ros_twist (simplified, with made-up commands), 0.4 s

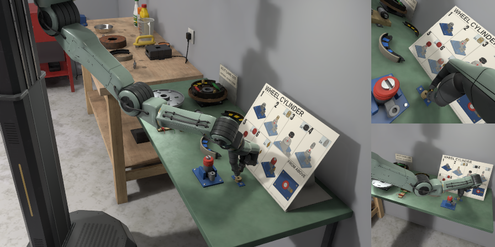R 744 -224 932, 3 4 -100, 65 76 5, 0, tips 19 41 149, 22 65 150, 8 54 75, -13 52 67. Base. Camera 601 -1313 1728, -4 87 -49, 100 6 2

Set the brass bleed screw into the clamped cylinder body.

twist: {linear: {x: -0.145, y: -0.033, z: 0.060}, angular: {x: -0.01, y: 0.00, z: 0.20}}
gripper: {position: 0.000}
thumb: {thumb_x: 0.000, thumb_y: 0.000, thumb_z: 0.000}
index: {index_x: 0.000, index_y: 0.000, index_z: 0.000}
middle: {middle_x: 0.000, middle_y: 0.000, middle_z: 0.000}
ring: {ring_x: 0.000, ring_y: 0.000, ring_z: 0.000}
cmd_vel: {linear: {x: 0.000, y: 0.000}, angular: {z: 0.000}}
